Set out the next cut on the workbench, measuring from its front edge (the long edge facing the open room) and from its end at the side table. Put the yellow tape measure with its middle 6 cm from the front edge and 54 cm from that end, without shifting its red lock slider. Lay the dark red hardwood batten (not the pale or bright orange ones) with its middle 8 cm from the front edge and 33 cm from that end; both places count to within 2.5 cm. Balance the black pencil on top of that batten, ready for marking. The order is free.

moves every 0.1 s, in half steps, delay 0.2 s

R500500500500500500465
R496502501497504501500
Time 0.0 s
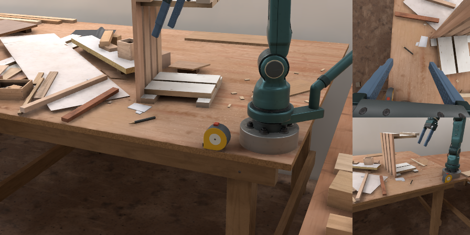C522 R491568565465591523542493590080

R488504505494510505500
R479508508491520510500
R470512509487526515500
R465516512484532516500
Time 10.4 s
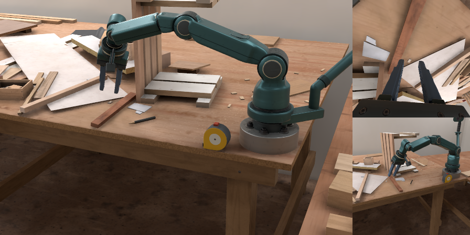C522 R449619596482589543403477506032

R521520486490532499500
R515526492494522500500
R509522497496514499500
R504512499498506499500
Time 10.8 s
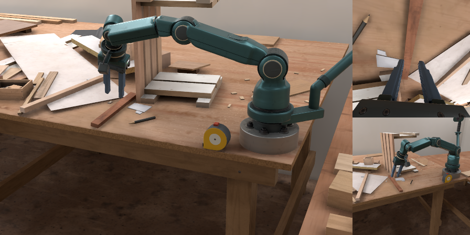C522 R453621592491591540407479529032

hold
hold
hold
R498516506
R497532510
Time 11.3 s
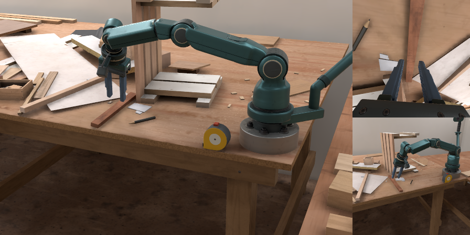C522 R454623592493592539408479533032

R496544513
R496544513
R494536511
R496526507
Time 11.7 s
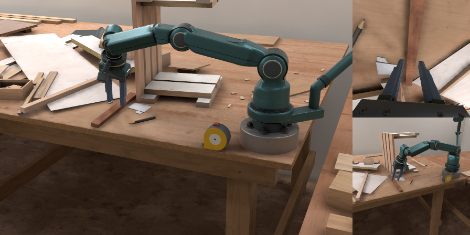C522 R454629594493592539408479533032

hold
R499506502
hold
hold
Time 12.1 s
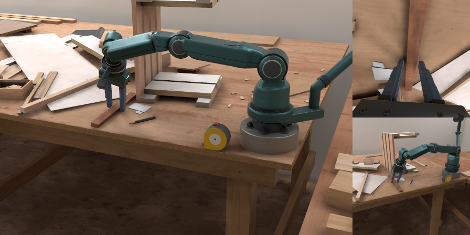C522 R453633595493592539408479533032

R499504502500500500468
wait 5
R499490496
R499474489499496502500
R495458484499488502500
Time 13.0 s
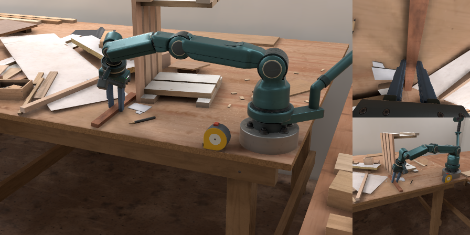C522 R453633595493592539408480533022

R488452484501478504500
R481458486503468505500
R478468491502460507500
R478478495502456507500
